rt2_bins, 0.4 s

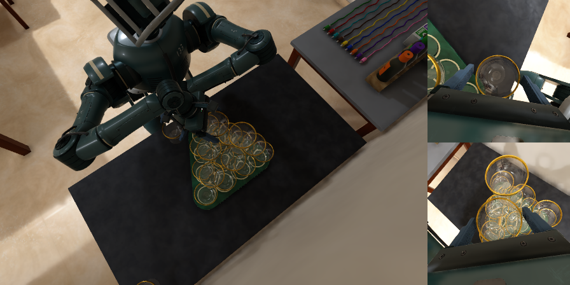R 424 -9 330, 38 43 -82, 76 -66 0, 99. L 254 -105 106, 6 -43 -90, -99 -16 1, 104. Base. Camera 665 -207 1044, -26 21 -94, 61 79 1

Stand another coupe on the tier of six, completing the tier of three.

0 128 128 128 128 128 128 26 128 128 127 126 128 128 65 128 128 128
